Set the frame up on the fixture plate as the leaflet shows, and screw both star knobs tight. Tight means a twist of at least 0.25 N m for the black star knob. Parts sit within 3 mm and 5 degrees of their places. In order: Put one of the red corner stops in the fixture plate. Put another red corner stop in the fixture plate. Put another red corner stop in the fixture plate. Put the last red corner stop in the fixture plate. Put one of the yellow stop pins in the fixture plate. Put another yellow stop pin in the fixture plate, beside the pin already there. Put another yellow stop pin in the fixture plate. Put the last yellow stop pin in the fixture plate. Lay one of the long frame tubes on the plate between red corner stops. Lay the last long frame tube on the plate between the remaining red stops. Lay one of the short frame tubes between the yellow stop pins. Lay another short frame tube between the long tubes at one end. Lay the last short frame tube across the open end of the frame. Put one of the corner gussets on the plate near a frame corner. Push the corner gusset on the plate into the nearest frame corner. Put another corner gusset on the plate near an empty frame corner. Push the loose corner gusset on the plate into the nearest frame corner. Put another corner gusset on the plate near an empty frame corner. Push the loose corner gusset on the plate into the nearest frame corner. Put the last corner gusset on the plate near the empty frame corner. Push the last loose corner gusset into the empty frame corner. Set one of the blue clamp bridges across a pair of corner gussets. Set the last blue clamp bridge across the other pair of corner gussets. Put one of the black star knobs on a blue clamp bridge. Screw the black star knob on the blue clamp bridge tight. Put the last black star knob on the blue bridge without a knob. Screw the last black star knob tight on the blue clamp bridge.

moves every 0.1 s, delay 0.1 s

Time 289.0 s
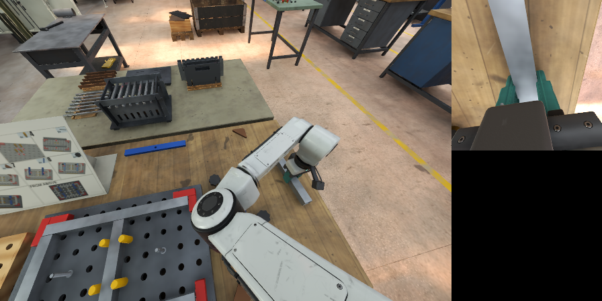C555 R567638314500600500594500534030e499580265 E488555

R471475482500501500500
R459482474500502500500e466488465
R451487470500502500500e463486455
R447490468499502500500e464486448
R447490467499502500500e468485446
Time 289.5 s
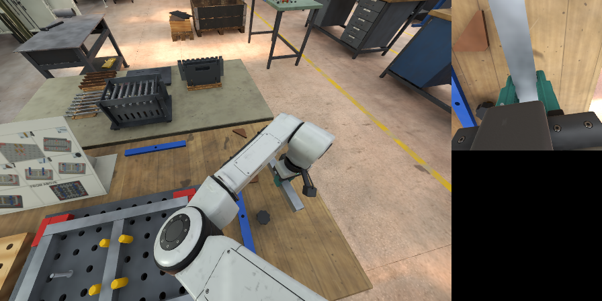C555 R548628302500600501595499532030e483574245 E488555

R447490467499502500500e471482443
R447490467500502500500e476480441
R448490468500502500500e481479440
R447490468499502500500e486478440
R447489468499503500500e491476441
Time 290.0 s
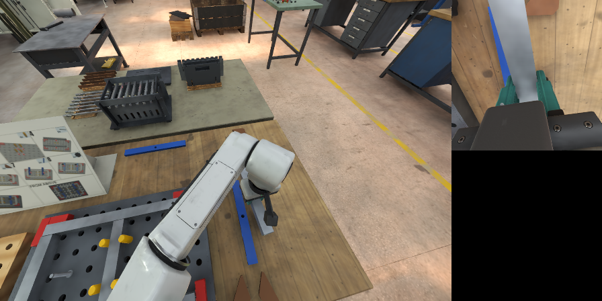C555 R520623285501600501596499528030e471564214 E488555

R447490467e496476442
R448490467500502501500e500477444
R448490468e504478448
R448489469500502500500e507479453
R449490470e508479458
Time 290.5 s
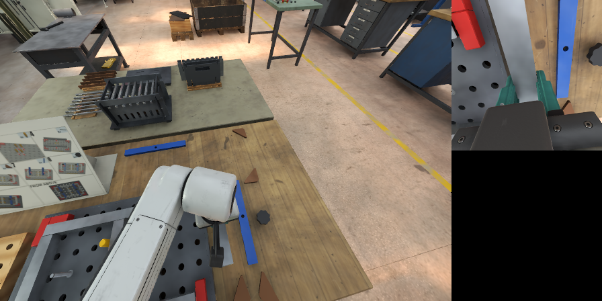C555 R492619267500600500597499524030e473553185 E488555

R456491472
R465493478500501501500
R480495487
hold
R499499500
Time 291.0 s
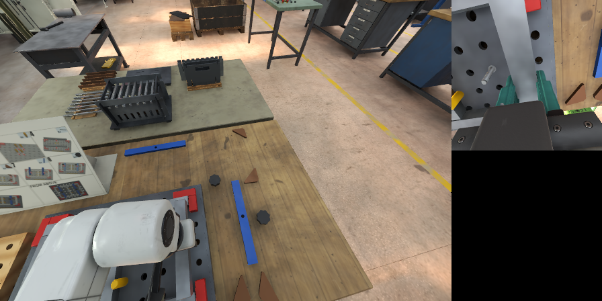C555 R475615256500600500598500522030e476547174 E488555

hold
R500500500499500499500
R500508499496499499500
R499516498493499499500
R499519498494500499500
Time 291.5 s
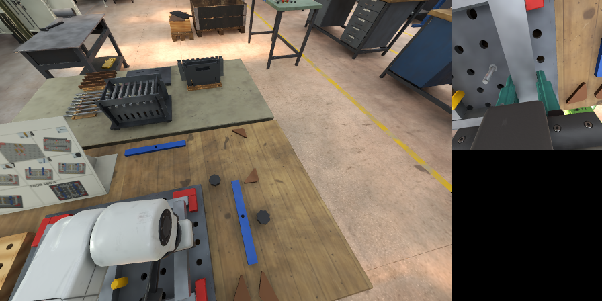C555 R474618256501600496597500523030e475549177 E488555

R499516500
R500510502
R500504505501500500500
R500502504502500501500
R500503501504500501500
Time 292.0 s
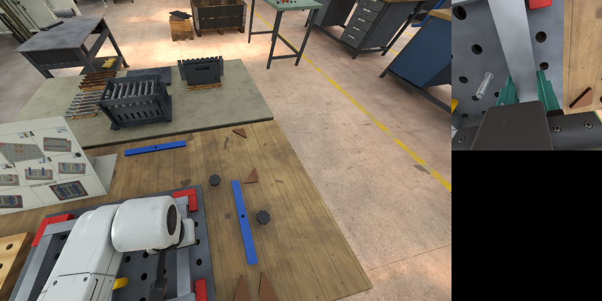C555 R474625256502600493597500523030e475552179 E488555

R500504501505500501500
R500506501505500501500
R501509500
R502511500
R502510499
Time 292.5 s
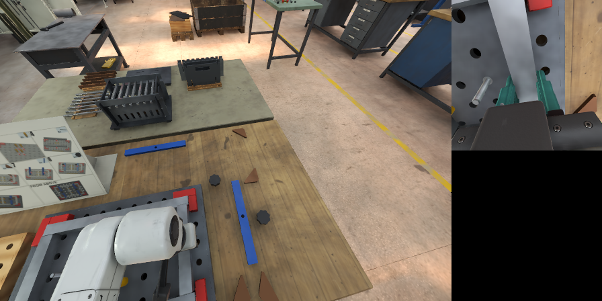C555 R474629256500600500597500522030e477555175 E488555

R502507500
R501503500
hold
hold
R500499500
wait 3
R500500500500500500515
R500500500500500500506
hold
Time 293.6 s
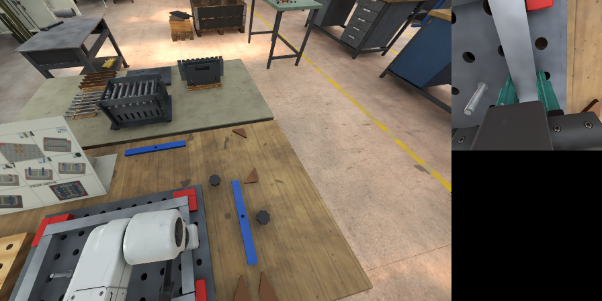C555 R475631256500600500597500522032e478556176 E488555

hold
R501494500500500500514
R501482500
R501471502500499500500
R503466507500498500500
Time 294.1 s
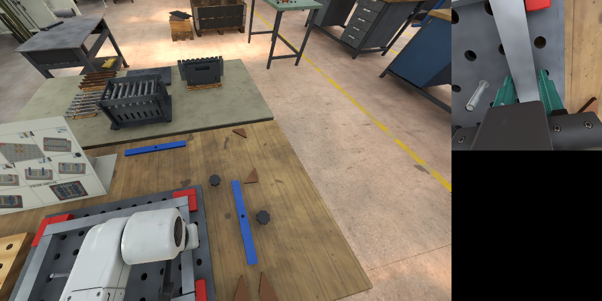C555 R475627257500600500597500523036e477553175 E488555

R508470518500497500500
R514483533500495500500
R519496546500493500500e485506548
R521503554500492500500e486508558
R523504557500491500500e490510562
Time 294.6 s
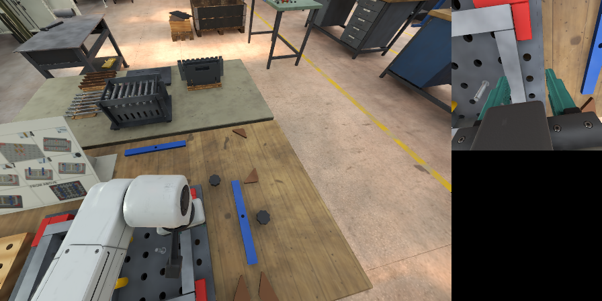C555 R481617272500600500595500531055e470553194 E488555

R523504558500490500500e495511563
R523504558500489500500e500511563
R523504558501488500500e504509562
R524505558501488500500e508507561
R524505558501488500500e513506560
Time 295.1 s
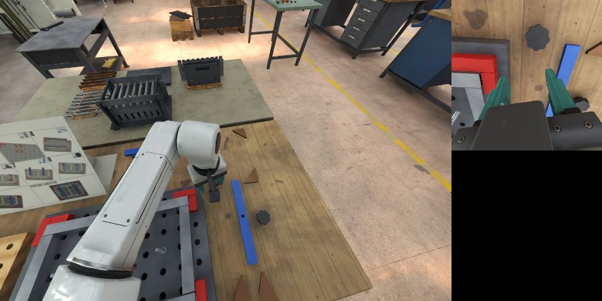C555 R493619303500600500587500550055e470558228 E488555

R523504558501488500500e517504559
R522504558501488500500e520502558
R522504558501488500500e524501557
R523504558501489500500e528499556
R523504558501489501500e533497555
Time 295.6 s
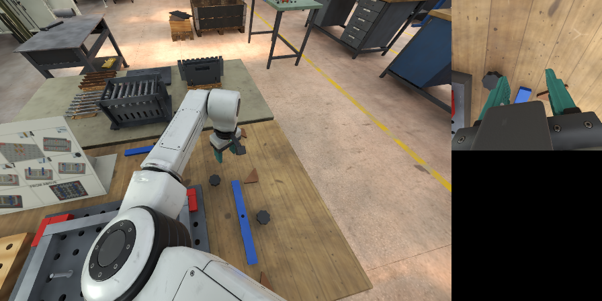C555 R505622334501600499574500568055e481559259 E488555

R522504558501489501500e537495554
R522504559501490500500e542493552
R522504558501491500500e548491551
R520503555501493501500e553487547
R517502547501495501500
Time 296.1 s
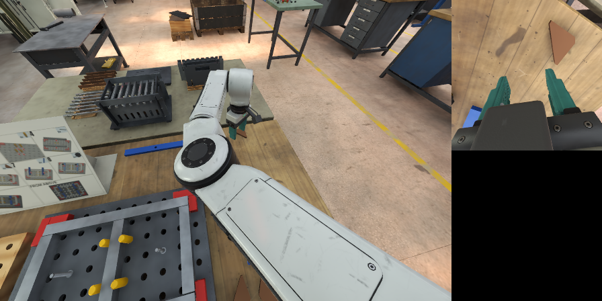C555 R518625368501600499559500580055e505554287 E488555

R513502537501496501500
R506501521
hold
R497499501502500500500
hold
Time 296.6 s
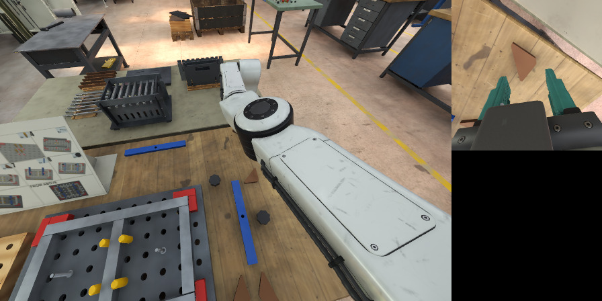C555 R522625378500600499556500583055e520551297 E488555

hold
R499510500
R499521500
R500529500
R500529501
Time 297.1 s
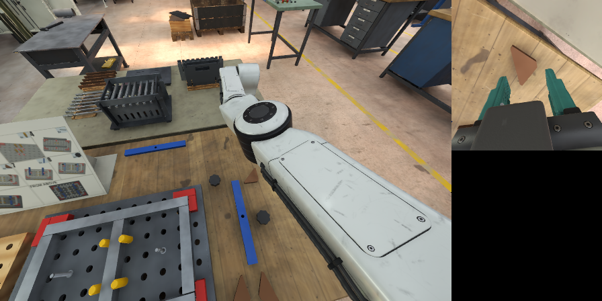C555 R521631378501600500556499583055e524554297 E488555

R500524500
R499514502
R499509501500500501474e523492508
R504509498500501500500e506496503
R502506497e490504497
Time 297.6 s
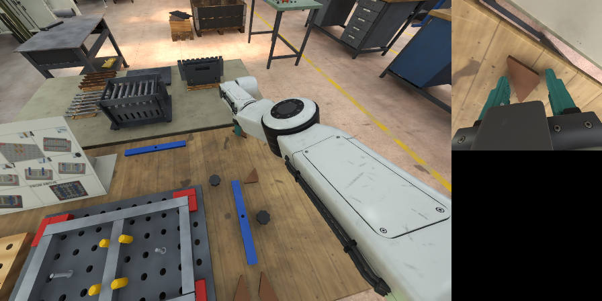C555 R521641378500600500557500582055e534553301 E488555

R498500500500500501500e488504495
R497498501500499501500e493501497
Re498500499
hold
hold
